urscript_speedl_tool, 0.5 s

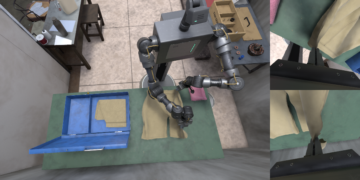R 358 1187 90, 2 90 -44, 99 3 11, 3. L 363 1217 437, -30 95 2, -83 -25 -50, 2. Base. Camera 1333, -3 94 34, 100 3 0

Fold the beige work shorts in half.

speedl(in_tool([0.000, -0.002, -0.001, 0.00, 0.00, 0.00]), a=5) # right
rq_move(250) # right
speedl(in_tool([0.000, 0.000, 0.000, 0.00, 0.00, 0.00]), a=5) # left
rq_move(255) # left
set_base([0.000, 0.000, -0.524])
